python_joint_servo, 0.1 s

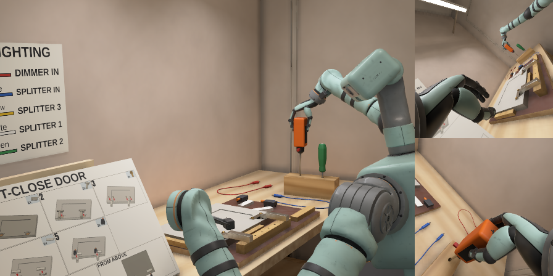R joints 91 87 -46 54 129 -98 17, 594 -519 250, 1 10 -100, 99 14 2, 36, tips 14 14 105, 19 62 105, 3 63 105. L joints 17 48 33 124 126 -83 -2, 445 287 147, 39 -51 -77, -47 61 -64, 22, tips 13 -22 104, 18 -56 105, 4 -57 106. Torso joints 163. Base. Camera -233 1136 490, 60 -79 -15, -80 -60 -2
right.servo_j([1.592, 1.510, -0.804, 0.951, 2.259, -1.718, 0.295])
right.gripper.move(0.036)
right.move_thumb(0.014, 0.014, 0.105)
right.move_index(0.019, 0.062, 0.105)
right.move_middle(0.003, 0.063, 0.105)
left.servo_j([0.289, 0.840, 0.579, 2.171, 2.202, -1.442, -0.042])
left.gripper.move(0.022)
left.move_thumb(0.013, -0.022, 0.104)
left.move_index(0.018, -0.056, 0.105)
left.move_middle(0.004, -0.057, 0.106)
torso.move(0.163)
base.move(0.000, 0.000, 0.000)

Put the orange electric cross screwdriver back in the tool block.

right.servo_j([1.518, 1.534, -0.792, 1.003, 2.264, -1.649, 0.273])
right.gripper.move(0.021)
right.move_thumb(0.018, 0.050, 0.092)
right.move_index(0.017, 0.039, 0.098)
right.move_middle(0.004, 0.049, 0.101)
left.servo_j([0.290, 0.840, 0.578, 2.170, 2.201, -1.442, -0.042])
left.move_thumb(0.013, -0.022, 0.105)
